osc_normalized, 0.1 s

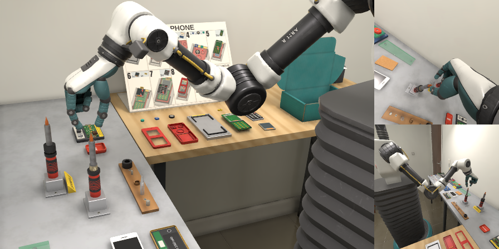R 543 -382 215, 0 0 -100, 98 -22 0, 13, tips 15 27 124, 15 66 126, 7 43 73, -10 40 66, -21 39 59. Base. Camera 830 370 583, -53 -74 -42, -82 57 3

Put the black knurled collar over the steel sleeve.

[-0.001, -0.003, 0.004, 0.000, 0.000, 0.000, 0.74, 0.000, 0.000, 0.000, 0.000, 0.000, 0.000, 0.000, 0.000, 0.000, 0.000, 0.000, 0.000, 0.000, 0.000, 0.000, 0.000, 0.000, 0.000]
